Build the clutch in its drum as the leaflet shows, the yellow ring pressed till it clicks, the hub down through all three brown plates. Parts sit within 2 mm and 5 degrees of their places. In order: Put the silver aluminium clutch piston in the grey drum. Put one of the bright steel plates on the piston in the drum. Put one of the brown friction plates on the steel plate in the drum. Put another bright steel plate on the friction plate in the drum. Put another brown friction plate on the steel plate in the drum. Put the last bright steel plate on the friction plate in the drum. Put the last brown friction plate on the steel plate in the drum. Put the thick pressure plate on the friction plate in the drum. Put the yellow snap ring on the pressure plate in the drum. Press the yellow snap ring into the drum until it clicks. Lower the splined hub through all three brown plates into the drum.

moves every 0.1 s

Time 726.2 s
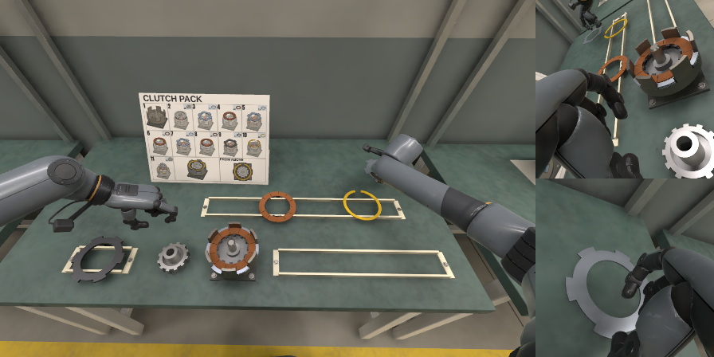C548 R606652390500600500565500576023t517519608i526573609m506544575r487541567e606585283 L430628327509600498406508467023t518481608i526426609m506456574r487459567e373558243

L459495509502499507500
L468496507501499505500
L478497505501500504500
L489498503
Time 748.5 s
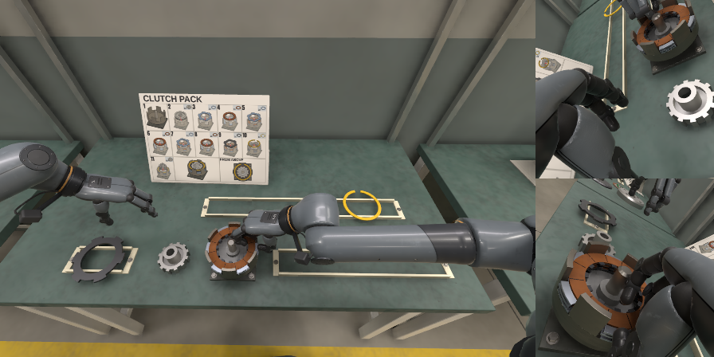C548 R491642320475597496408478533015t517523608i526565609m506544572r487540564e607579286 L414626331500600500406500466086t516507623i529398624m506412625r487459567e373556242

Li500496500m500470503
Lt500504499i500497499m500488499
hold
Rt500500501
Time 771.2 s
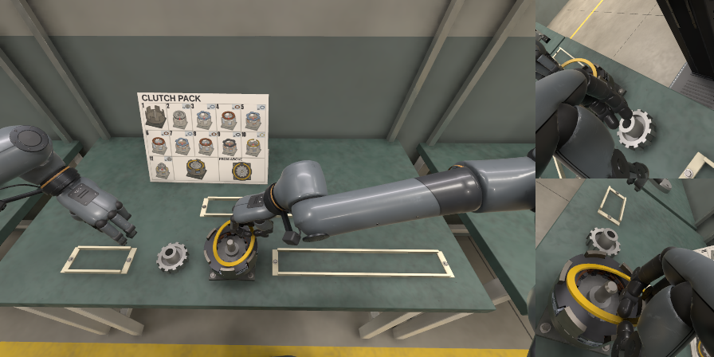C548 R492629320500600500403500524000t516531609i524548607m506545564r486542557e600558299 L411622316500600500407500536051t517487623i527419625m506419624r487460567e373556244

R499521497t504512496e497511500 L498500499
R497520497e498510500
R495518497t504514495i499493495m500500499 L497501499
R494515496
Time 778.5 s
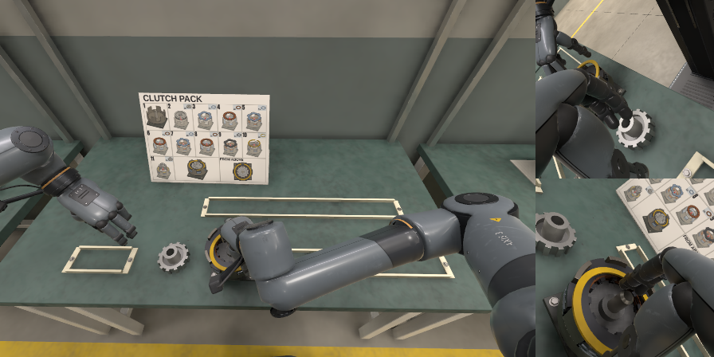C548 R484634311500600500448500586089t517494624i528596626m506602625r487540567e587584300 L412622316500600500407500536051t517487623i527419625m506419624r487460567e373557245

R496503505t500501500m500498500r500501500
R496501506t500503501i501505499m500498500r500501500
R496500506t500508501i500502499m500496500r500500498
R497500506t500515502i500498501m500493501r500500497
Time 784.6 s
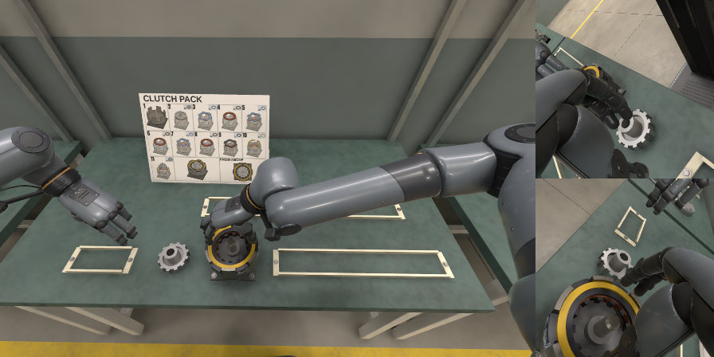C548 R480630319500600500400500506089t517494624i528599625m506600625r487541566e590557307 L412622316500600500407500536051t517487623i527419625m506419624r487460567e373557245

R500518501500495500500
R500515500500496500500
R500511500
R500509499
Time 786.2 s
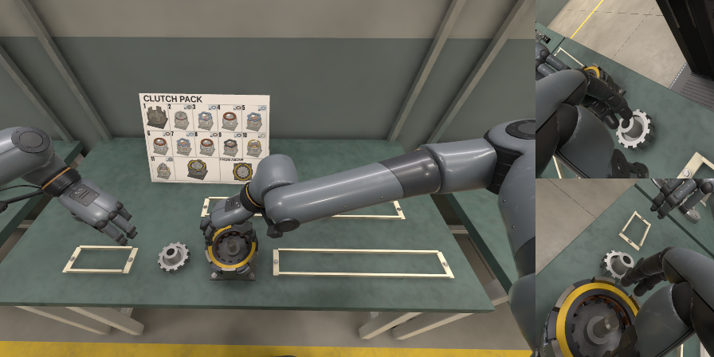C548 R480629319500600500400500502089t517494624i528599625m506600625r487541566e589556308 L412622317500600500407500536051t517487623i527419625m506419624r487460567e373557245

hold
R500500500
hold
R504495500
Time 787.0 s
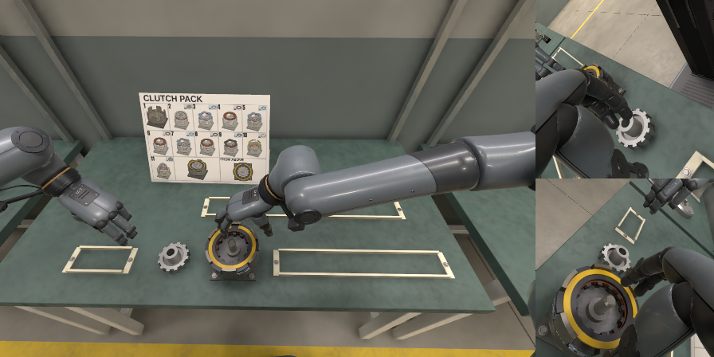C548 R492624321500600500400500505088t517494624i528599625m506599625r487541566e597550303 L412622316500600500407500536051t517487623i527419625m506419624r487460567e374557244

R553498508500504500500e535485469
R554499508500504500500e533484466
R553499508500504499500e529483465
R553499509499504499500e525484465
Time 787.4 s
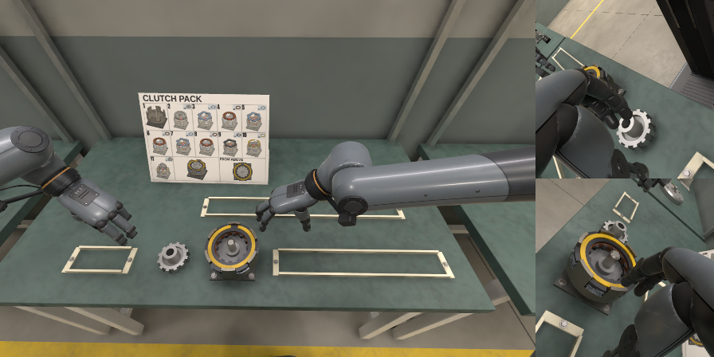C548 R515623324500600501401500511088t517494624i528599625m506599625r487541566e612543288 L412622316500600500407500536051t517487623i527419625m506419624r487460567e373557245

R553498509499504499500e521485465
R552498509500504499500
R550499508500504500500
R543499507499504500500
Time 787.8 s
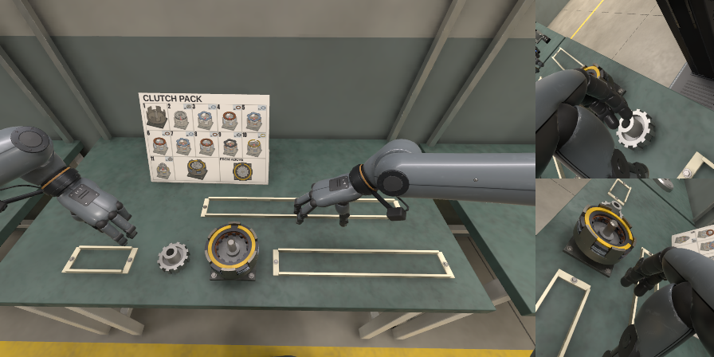C548 R537623328499600501402499518088t517494624i528599625m506599625r487541566e620537273 L412622316500600500407500536051t517487623i527419625m506419624r487460567e373557245

R532499506499503499500
R520499504
R508500502
hold
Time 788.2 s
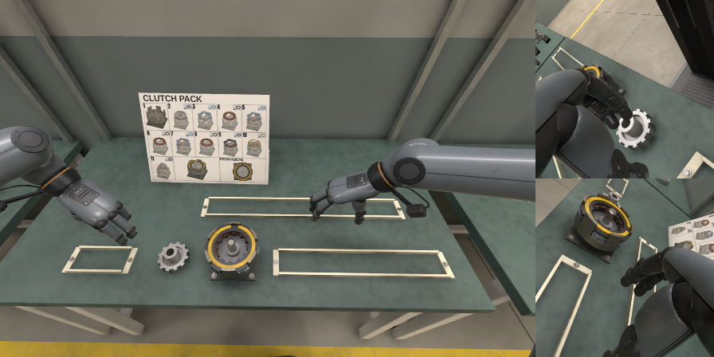C548 R544622329500600500402500519088t517494624i528599625m506599625r487541566e622536267 L412622316500600500407500536051t517487623i527419625m506419624r487460567e373557245

hold
hold
L509504500
L520509500
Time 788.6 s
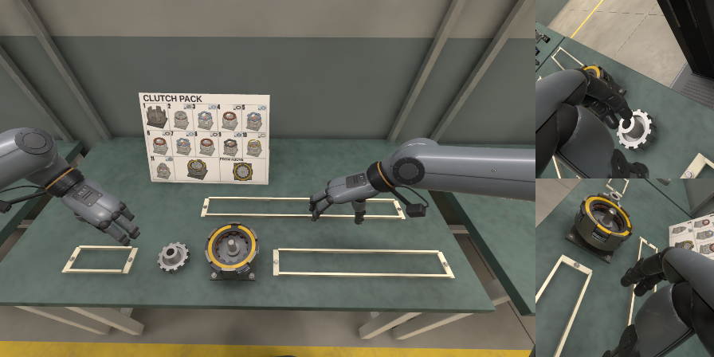C548 R544622329500600500402500519088t517494624i528599625m506599625r487541566e622536268 L414624316500600500407500536051t517487623i527419625m506419624r487460567e374557245

L531515500
L537519501e504516511
L540521500e505518512
L538521500e506520512
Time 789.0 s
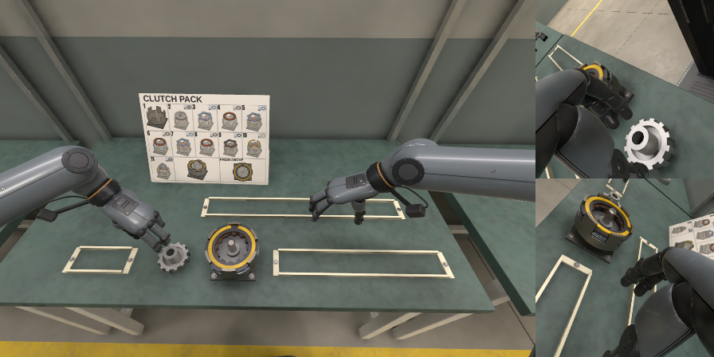C548 R544623329500600500402500519088t517494624i528599625m506599625r487541566e622536268 L430632317500600500407500536051t517487623i527419625m506419624r487460567e375565249

L528519500e505516509
L518516500e504513505
L508509500e502507502
hold
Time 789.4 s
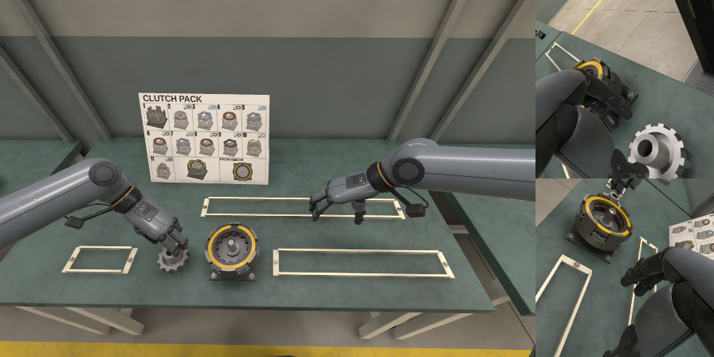C548 R544622329500600500402500519088t517494624i528599625m506599625r487541566e622536268 L437637317500600500407500536051t517487623i527419625m506419624r487460567e377570252

hold
hold
L500509499
L500517499
L500522500500500499500
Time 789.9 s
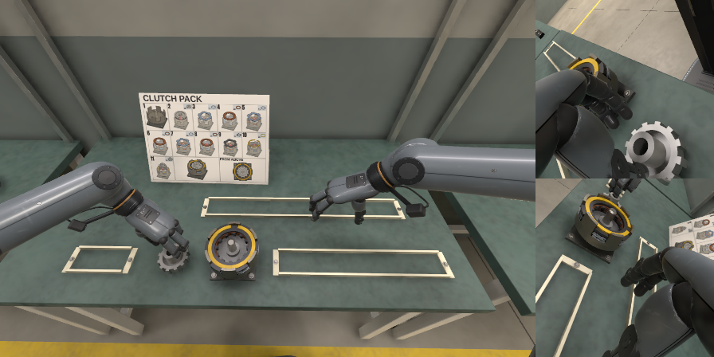C548 R544622329500600500402500519088t517494624i528599625m506599625r487541566e622536268 L436641317500600500407500536051t517487623i527419625m506419624r487460567e377572252

L500521500
L499516500500500500500
L500511500
L500505500
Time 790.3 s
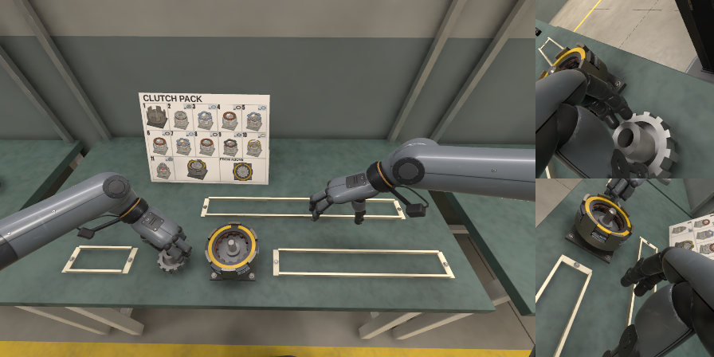C548 R544622329500600500402500519088t517494624i528599625m506599625r487541566e622536268 L437648317500600500407501536051t517487623i527419625m506419624r487460567e379576253

hold
L500500500
Lt500494500i500505500m500505500
hold
Li500505500
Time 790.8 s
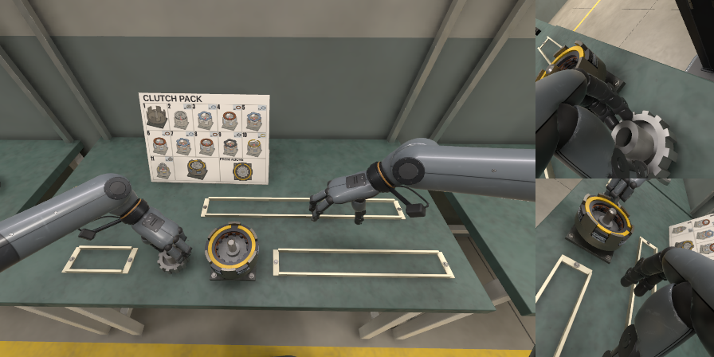C548 R544622329500600500402500519088t517494624i528599625m506599625r487541566e622536268 L437649317500600500407500536044t517483623i526423625m506423624r487460567e379576253

Lt500496500i500505500m500504500
Lt500497500i500505500m500504500
Lt500497500i499505500m500504500
Lt500497500i499505500m500504500
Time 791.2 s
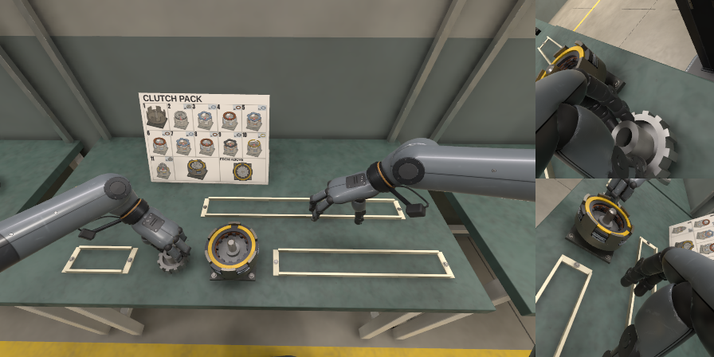C548 R544622329500600500402500519088t517494624i528599625m506599625r487541566e622536268 L437649317500600500407500536035t517479623i526428625m506427624r487460567e379576253

Lt500497500i499506500m500504500
Lt500497500i500500499m500504500
Lt500496500m500504500
Lt500501500m500504500
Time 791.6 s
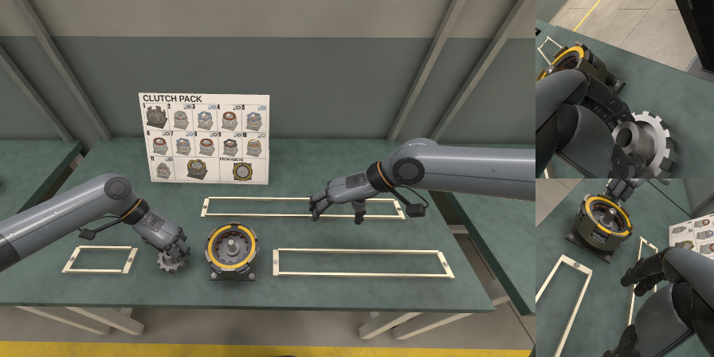C548 R544622329500600500402500519088t517494624i528599625m506599625r487541566e622536268 L437649317500600500407500536030t517477624i526428624m506432624r487460567e379576253

Lt500495499i500504499m500502499
Lt501482495i499511498m500508497r500500498
Lt502479494i499512498m500509496r500500497
Lt502477493i499513497m500510496
Lt502476493i499513497m500511496r500500497
Lt502475493i499514497m500512496r500500497
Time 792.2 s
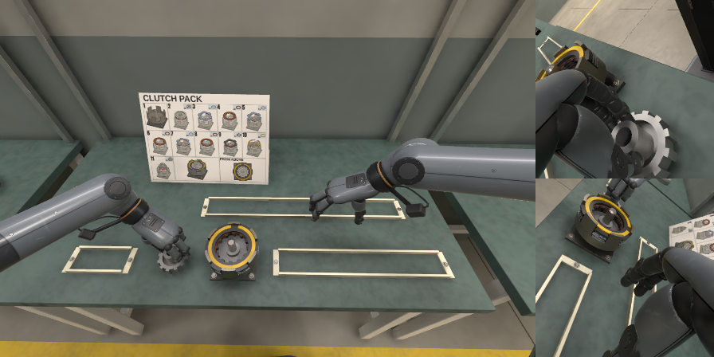C548 R544622329500600500402500519088t517494624i528599625m506599625r487541566e622536268 L437649317500600500407500536027t517475623i526430624m506433624r487460563e379576253

Lt503475492i499515496
Lt503474491m500512495r500500497
L500496500t503473491i499515496m500513495
L500490500t503472491i499516496r500500497
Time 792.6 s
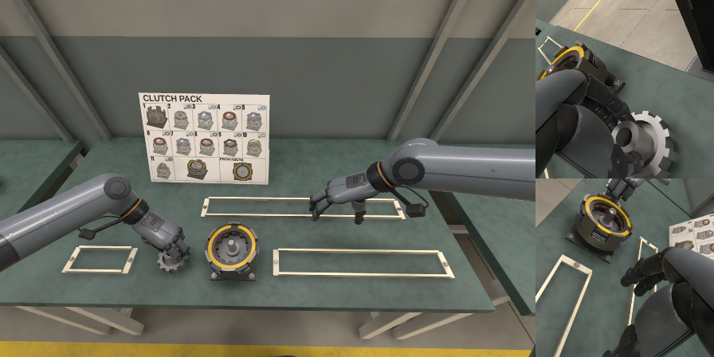C548 R544622329500600500402500519088t517494624i528599625m506599625r487541566e622536268 L436648316500600500407500536026t517475623i526430624m506433624r487460560e379576253

L500483500t503470489i499517495m500514494
L501479500t504467487i498519494m500516493r500499498
L501481499t505466486
hold
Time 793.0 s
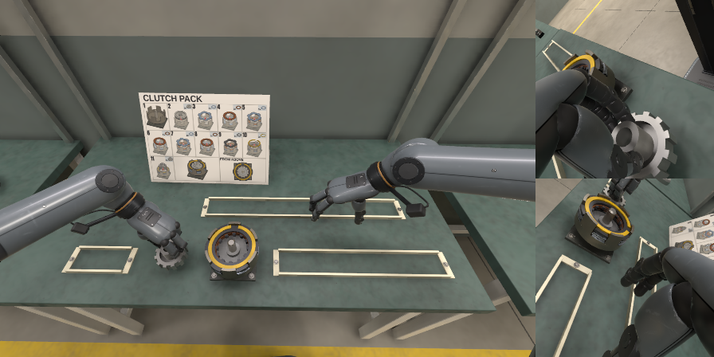C548 R544622329500600500402500519088t517494624i528599625m506599625r487541566e622536267 L437642317500600500407500536026t516474623i526431625m506433624r487459558e378573252

L500495500r500499499
hold
hold
L501487499
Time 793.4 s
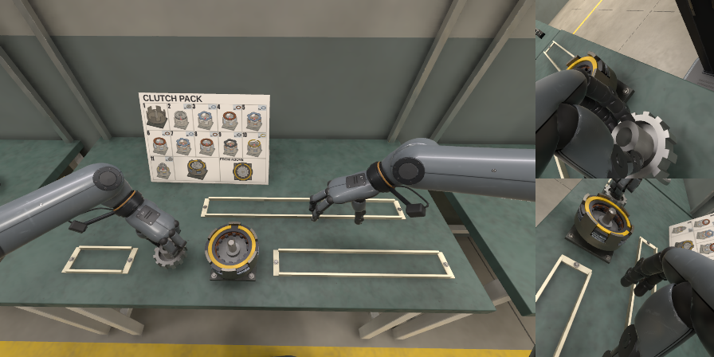C548 R544622329500600500402500519088t517494624i528599625m506599625r487541566e622536267 L437641317500600500407500536026t516474623i526430625m506433624r487458557e378572252

L502475499500501500500
L508464499500502500500
L518459499499502500500
L533466501499503500500e505497518
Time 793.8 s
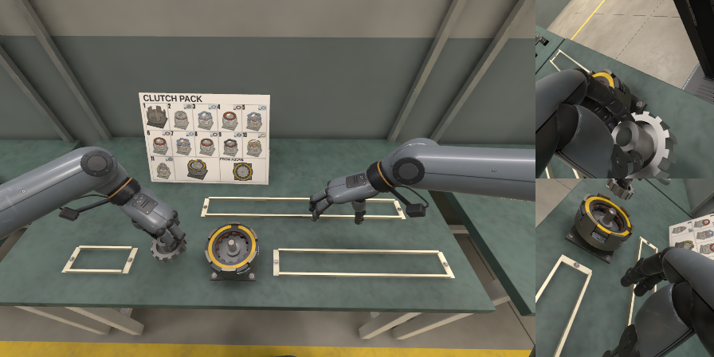C548 R544622329500600500402500519088t517494624i528599625m506599625r487541566e622536268 L440628317500600500407501538026t516474623i526430625m506433624r487458557e377568253

L547478501499505500500e511508527
R501500500 L555487501499505499500e516515531
L556491501500505499500e519516532
L552493500500505499500
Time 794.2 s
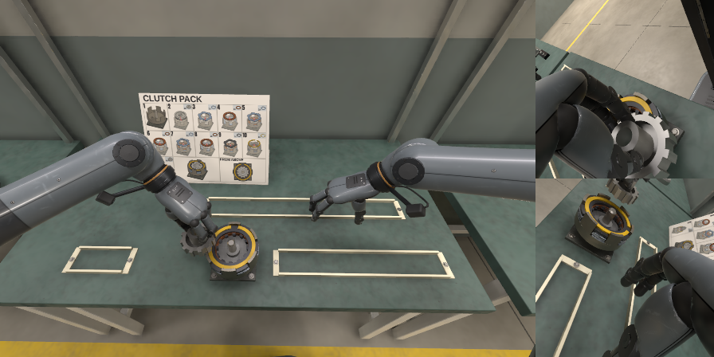C548 R544622329500600500402500519088t517494624i528599625m506599625r487541566e622536267 L462622317501600498410501544026t516474623i526430625m506433624r487458557e383573266

L545494500500504499500
L534497500500503500500
L522501500500502500500
L510501500
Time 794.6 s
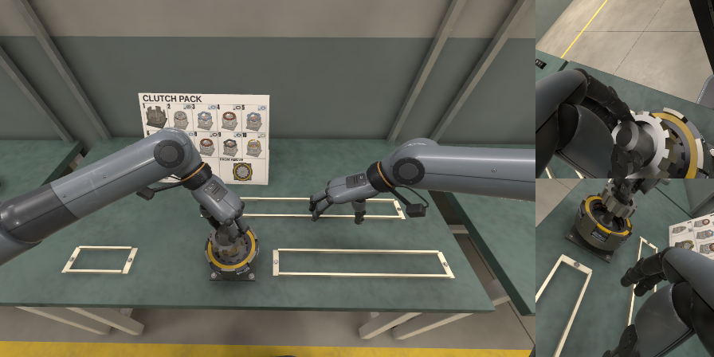C548 R544622329500600500402500519088t517494624i528599625m506599625r487541566e622536267 L477622317500600498413501549026t516474623i526430625m506433624r487458557e391578276

hold
hold
hold
L500503499
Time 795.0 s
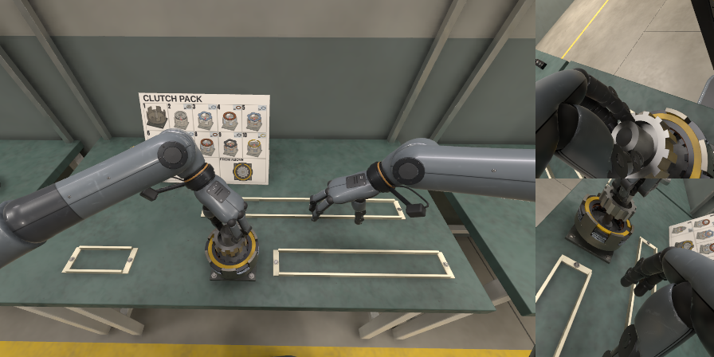C548 R544622329500600500402500519088t517494624i528599625m506599625r487541566e622536267 L478622317501600498413502549026t516474623i526430625m506433624r487458557e392578276

L500508499
L500511499
L500510499
L500510499
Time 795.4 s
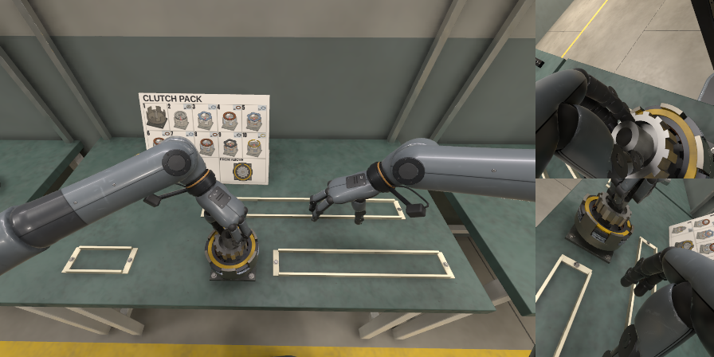C548 R544622329500600500402500519088t517494624i528599625m506599625r487541566e622536267 L478627317501600498413502549026t516474623i526430625m506433624r487458557e392580275

L500509499
L500508499
L500506500
L500505500
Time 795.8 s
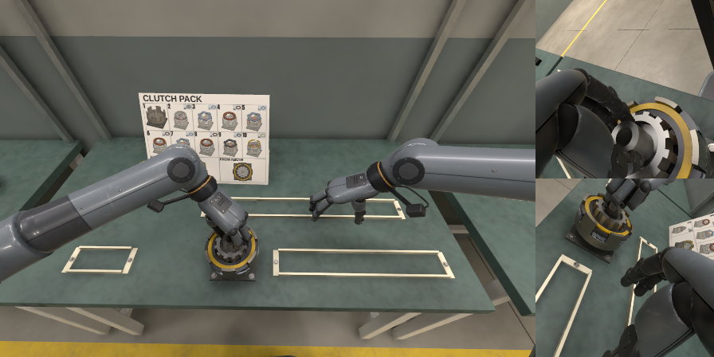C548 R544622329500600500402500519088t517494624i528599625m506599625r487541566e622536267 L478631317501600498413502549026t516474623i526430625m506433624r487458557e392582274

L500504499
hold
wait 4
L500497499
hold
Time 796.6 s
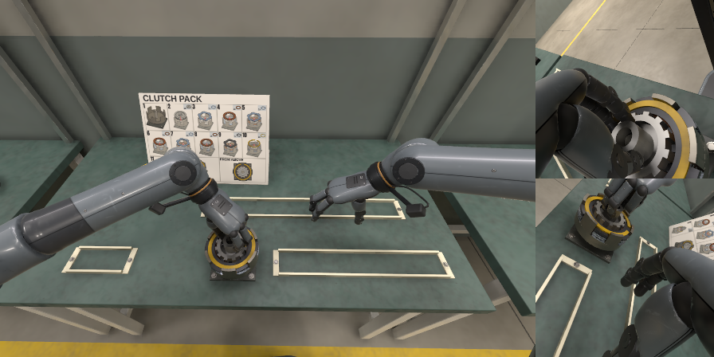C548 R544622329500600500402500519088t517494624i528599625m506599625r487541566e622536267 L478633317501600498413502549026t516474623i526430625m506433624r487458557e392583274

hold
L500499499
L500502499
L500504499
L500503499
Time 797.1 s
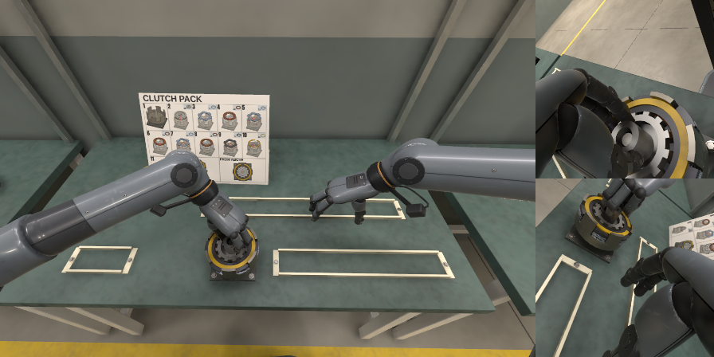C548 R544622329500600500402500519088t517494624i528599625m506599625r487541566e622536267 L478635317501600498413502549026t516474623i526430625m506433624r487458557e393583274

L500501499t506467487m500517492r500499500
hold
hold
L500500499t503482495i499510498m500509497
Lt499500500i500501500m500500501r500501500
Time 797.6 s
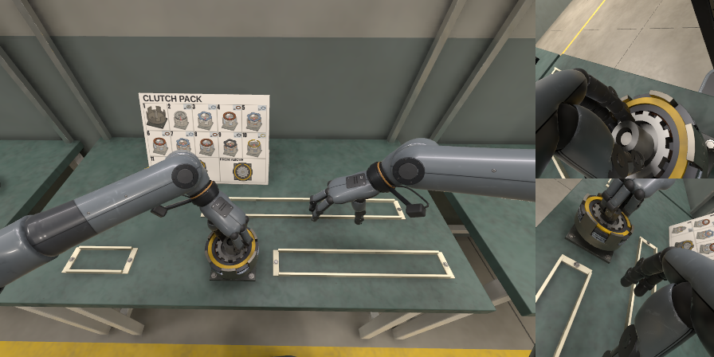C548 R544622329500600500402500519088t517494624i528599625m506599625r487541566e622536267 L478635317501600498413502549026t517475623i526430625m506433624r486457557e393583274

Lt499501500i500499500m500499500
Lt500501500i500498500m500498500
Lt500501500i500498500m500498500
Lt500501500i500497500m500497500
Lt500509500i501492500m500491500r500501504
Lt500510500m500489500r500501505
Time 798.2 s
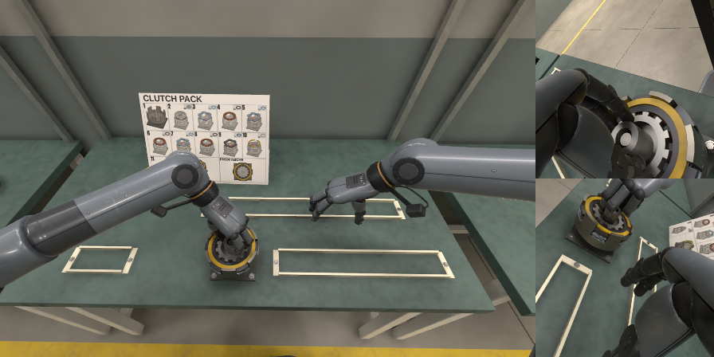C548 R544622329500600500402500519088t517494624i528599625m506599625r487541566e622536268 L478635317501600498413502549036t516479623i526425625m506428625r487458557e393583274

Lt500507500i500496500m500493500r500501505
Li500499500r500501506
Lr500501505
hold
